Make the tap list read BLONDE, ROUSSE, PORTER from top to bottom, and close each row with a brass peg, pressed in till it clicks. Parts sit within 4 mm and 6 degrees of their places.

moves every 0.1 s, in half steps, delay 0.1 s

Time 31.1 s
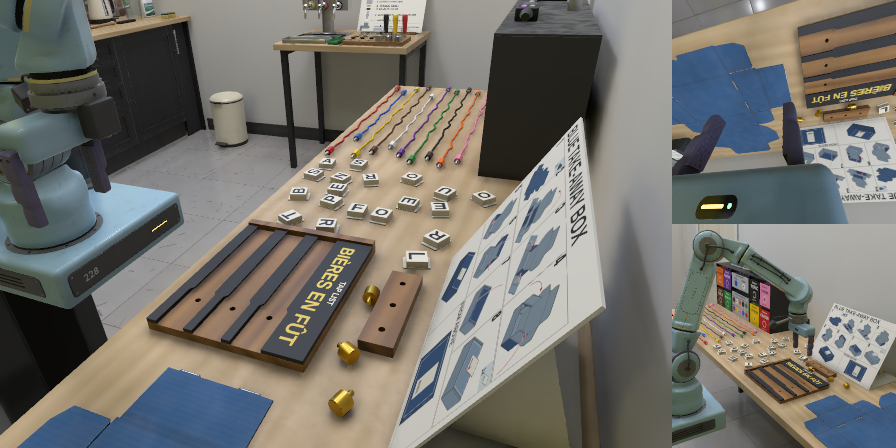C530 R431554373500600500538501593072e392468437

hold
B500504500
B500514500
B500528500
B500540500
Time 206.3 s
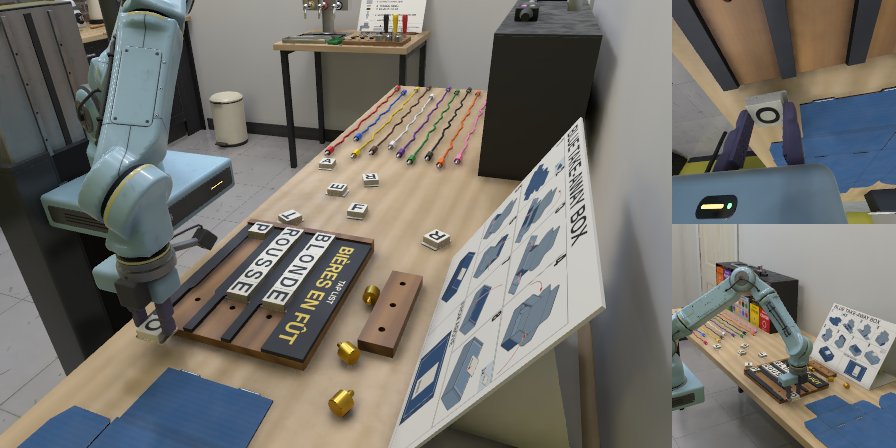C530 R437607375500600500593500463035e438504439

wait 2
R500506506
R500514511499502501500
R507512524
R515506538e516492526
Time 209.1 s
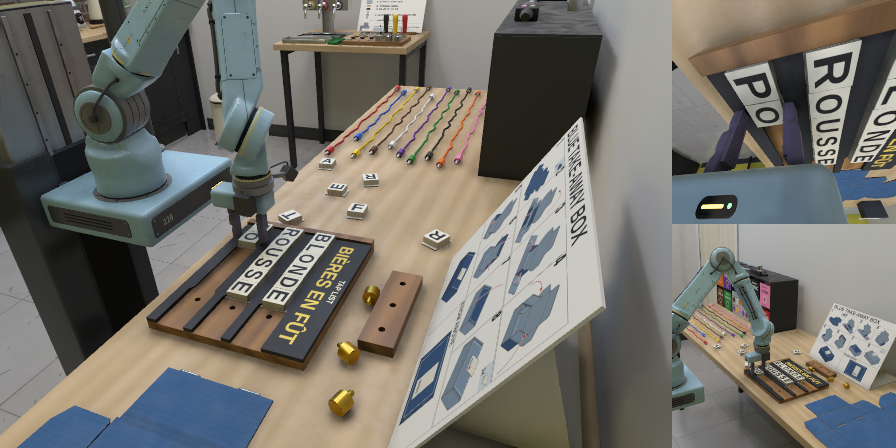C530 R462608435500600499592500461042e449490481

R554482565500532500500
R562490576500536500500
R562494579500538500500
R562500579501538499500e519524587
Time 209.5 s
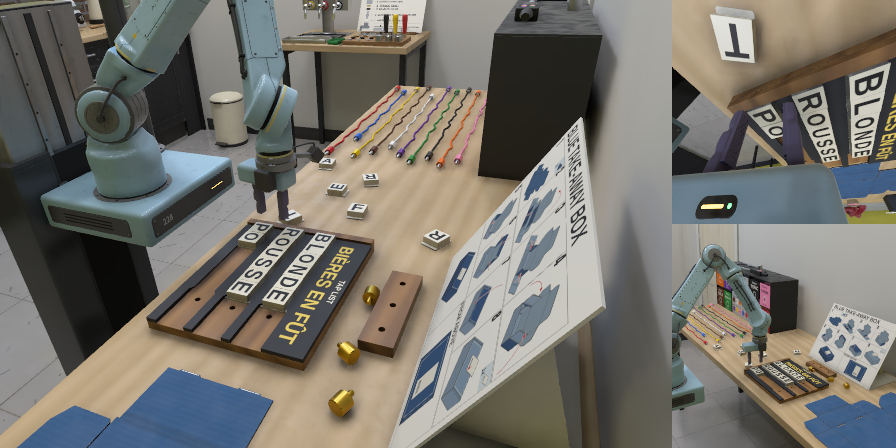C530 R472604448499600499582500443042e451489496

R563502580501538499500
R562500579500536500500
R562500579500536500500
R563500580500538500500
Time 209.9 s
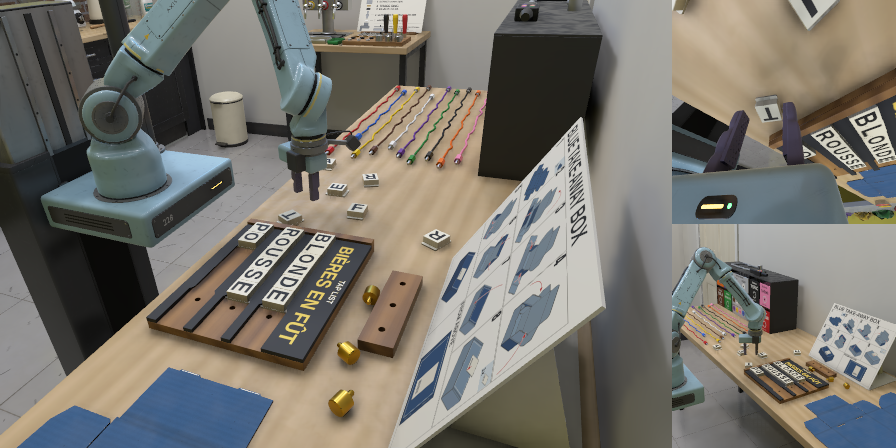C530 R486603465500600499562500422042e455495515

R563500580501538499500
R563500580501538499500
R562502579500536500500
R562506579500536500500
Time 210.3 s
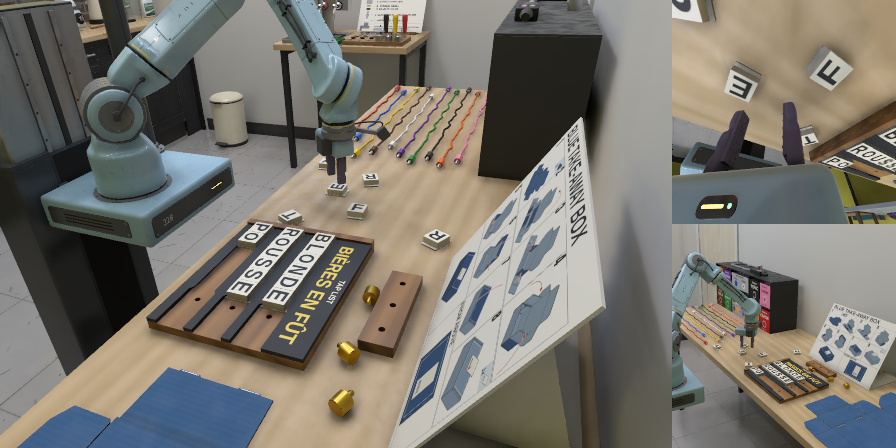C530 R502603485500600500534500406042e456505535

R558510575501536499500
R545516559501528499500
R532520542500522500500
R517516520500514500500
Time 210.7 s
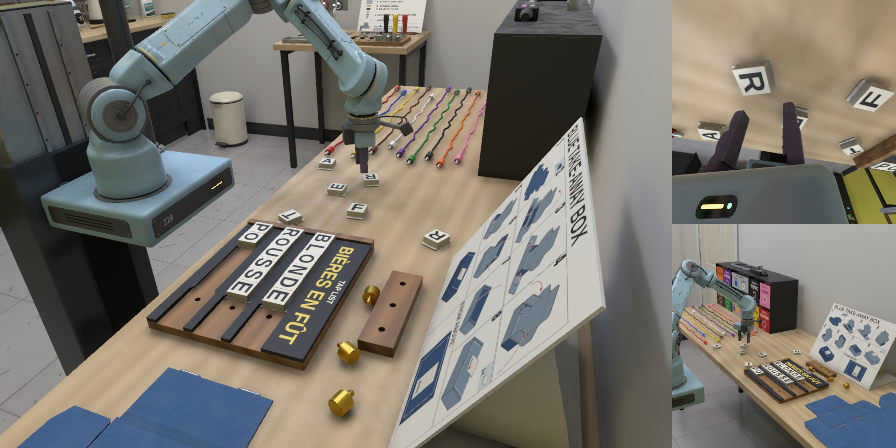C530 R513606499500600500511500401042e458514545

R507510507
hold
hold
hold
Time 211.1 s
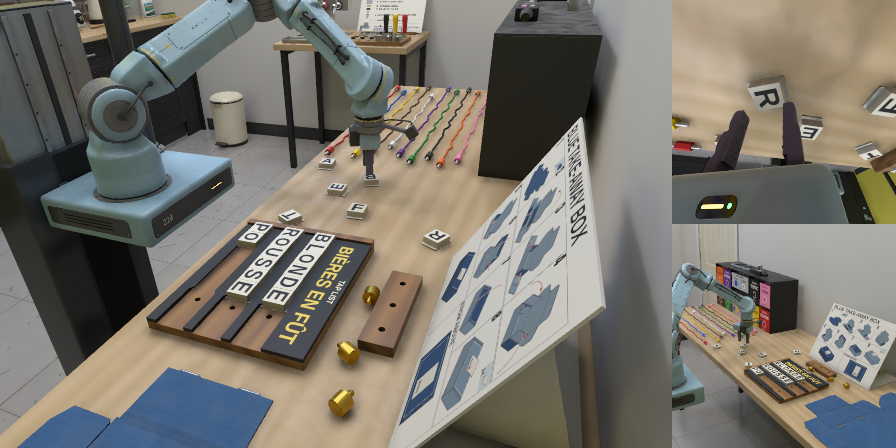C530 R515608501500600500506500400042e459516545

hold
hold
R506514497
R510528496499502499500
R507530496
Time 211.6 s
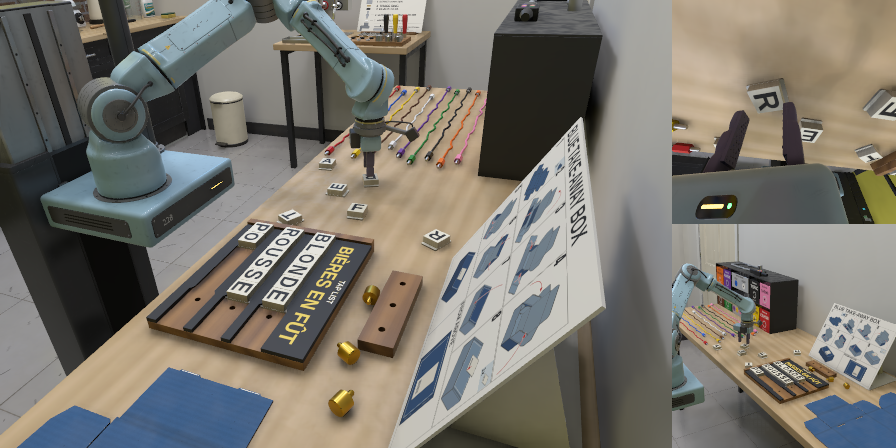C530 R516611500500600500506500400042e460518545

R501520499
hold
R500504500
hold
